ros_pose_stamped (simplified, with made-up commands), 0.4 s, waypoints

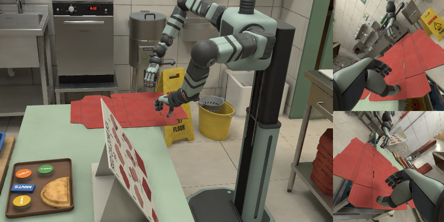R 394 -276 913, 11 26 -96, 47 84 29, 40, tips 12 13 104, 18 66 105, 4 66 105, -10 66 102. L 391 38 916, 9 -27 -96, -46 84 -28, 40, tips 13 -13 104, 18 -66 105, 3 -66 106, -10 -67 102. Base. Camera 721 1543 1674, -20 -88 -44, -98 20 5
right_pose: {position: {x: 0.3938, y: -0.2761, z: 0.9133}, orientation: {x: 0.246, y: 0.958, z: 0.144, w: 0.022}}
right_gripper: {position: 0.0400}
right_thumb: {thumb_x: 0.0123, thumb_y: 0.0130, thumb_z: 0.1042}
right_index: {index_x: 0.0176, index_y: 0.0656, index_z: 0.1053}
right_middle: {middle_x: 0.0036, middle_y: 0.0656, middle_z: 0.1052}
right_ring: {ring_x: -0.0103, ring_y: 0.0662, ring_z: 0.1021}
left_pose: {position: {x: 0.3913, y: 0.0377, z: 0.9159}, orientation: {x: -0.244, y: 0.959, z: -0.145, w: 0.012}}
left_gripper: {position: 0.0404}
left_thumb: {thumb_x: 0.0128, thumb_y: -0.0130, thumb_z: 0.1042}
left_index: {index_x: 0.0177, index_y: -0.0661, index_z: 0.1055}
left_middle: {middle_x: 0.0034, middle_y: -0.0659, middle_z: 0.1057}
left_ring: {ring_x: -0.0103, ring_y: -0.0666, ring_z: 0.1021}
base: {forward: 0.0000, left: 0.0000, turn_left: 0.000}

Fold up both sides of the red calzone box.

right_pose: {position: {x: 0.4049, y: -0.3020, z: 0.9138}, orientation: {x: 0.168, y: 0.956, z: 0.235, w: 0.048}}
right_gripper: {position: 0.0396}
right_thumb: {thumb_x: 0.0125, thumb_y: 0.0131, thumb_z: 0.1041}
right_index: {index_x: 0.0175, index_y: 0.0650, index_z: 0.1054}
right_middle: {middle_x: 0.0035, middle_y: 0.0664, middle_z: 0.1053}
right_ring: {ring_x: -0.0104, ring_y: 0.0670, ring_z: 0.1022}
left_pose: {position: {x: 0.4042, y: 0.0726, z: 0.9167}, orientation: {x: -0.168, y: 0.955, z: -0.240, w: 0.039}}
left_thumb: {thumb_x: 0.0124, thumb_y: -0.0126, thumb_z: 0.1043}
left_index: {index_x: 0.0177, index_y: -0.0666, index_z: 0.1055}
left_middle: {middle_x: 0.0034, middle_y: -0.0653, middle_z: 0.1050}
left_ring: {ring_x: -0.0104, ring_y: -0.0671, ring_z: 0.1021}
base: {forward: -0.0001, left: -0.0001, turn_left: 0.000}
